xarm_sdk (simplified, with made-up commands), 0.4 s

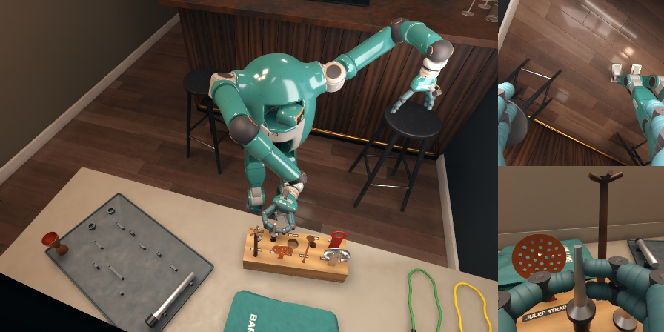R 598 -159 152, 80 -60 -7, -60 -80 1, 5, tips 0 -13 129, 12 9 130, -12 10 130. L 259 479 308, 0 0 -100, 0 -100 0, 126, tips 0 75 145, 12 -74 147, -12 -74 147. Base. Camera 1059 -322 1048, -64 12 -76, 19 98 -1
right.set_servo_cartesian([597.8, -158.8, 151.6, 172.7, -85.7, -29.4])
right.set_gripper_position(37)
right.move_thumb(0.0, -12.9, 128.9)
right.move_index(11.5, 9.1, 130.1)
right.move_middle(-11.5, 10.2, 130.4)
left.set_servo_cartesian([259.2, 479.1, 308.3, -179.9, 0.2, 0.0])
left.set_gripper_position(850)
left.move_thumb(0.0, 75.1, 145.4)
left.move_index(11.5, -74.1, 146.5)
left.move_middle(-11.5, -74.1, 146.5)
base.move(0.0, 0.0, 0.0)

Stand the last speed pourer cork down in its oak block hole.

right.set_servo_cartesian([597.3, -159.1, 136.8, 171.0, -86.0, -27.7])
right.set_gripper_position(0)
right.move_thumb(0.0, -8.9, 127.9)
right.move_index(11.5, 5.8, 128.5)
right.move_middle(-11.5, 5.2, 127.4)
left.set_servo_cartesian([259.3, 479.2, 308.9, -179.9, 0.2, 0.0])
base.move(0.2, -0.1, 0.0)
